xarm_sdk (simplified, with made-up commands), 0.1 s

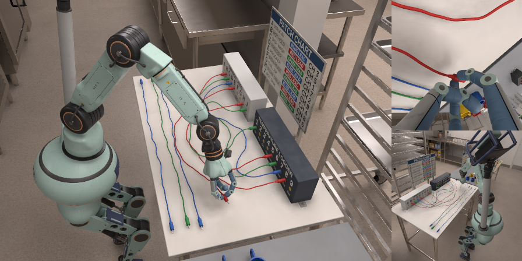R 400 -374 60, 14 -41 -90, 27 -86 43, 17, tips 0 28 101, 10 3 143, -11 1 143. Base. Camera 131 -1050 1037, 18 71 -68, 97 -24 0
arm.set_servo_cartesian([400.0, -374.4, 59.8, 154.3, -0.2, 17.7])
arm.set_gripper_position(103)
arm.move_thumb(0.0, 28.3, 100.6)
arm.move_index(10.3, 2.6, 143.1)
arm.move_middle(-11.0, 0.9, 142.9)
base.move(0.0, 0.0, 0.0)

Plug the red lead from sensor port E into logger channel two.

arm.set_servo_cartesian([419.4, -340.4, 62.8, 154.7, -0.5, 27.2])
arm.set_gripper_position(87)
arm.move_thumb(0.0, 28.2, 100.7)
arm.move_index(-8.8, 1.2, 132.3)
arm.move_middle(7.6, -1.3, 132.1)
base.move(0.1, 0.0, 0.0)
